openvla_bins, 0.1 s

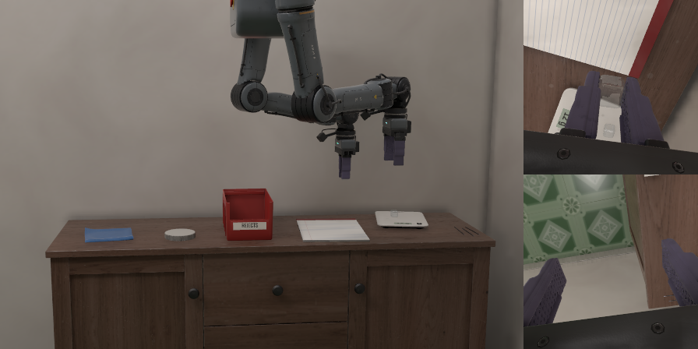R 393 -47 2158, 0 99 16, -10 -16 98, 94. L 282 0 2467, 0 99 16, -14 -16 98, 23. Base. Camera 1380, 0 -99 -16

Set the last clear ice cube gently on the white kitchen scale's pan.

128 128 128 128 128 128 255 128 128 128 128 128 128 55 147 131 128
